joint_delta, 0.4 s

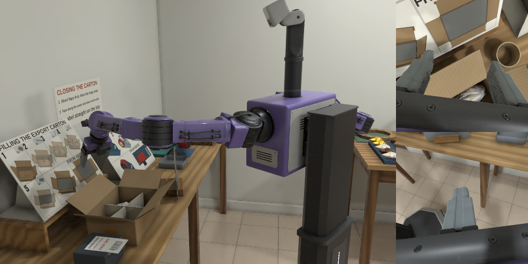R joints 138 121 51 121 95 87 -84, 401 -346 266, 37 75 -55, 90 -44 -1, 0. L joints 113 73 61 80 80 62 -15, 620 514 237, 53 -3 -85, -5 -100 0, 80. Torso joints 794. Base. Camera -638 1110 705, 71 -66 -26, -69 -73 -2

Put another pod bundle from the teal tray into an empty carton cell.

R499501501500500501499501 L500498500500499499502500 B500500379
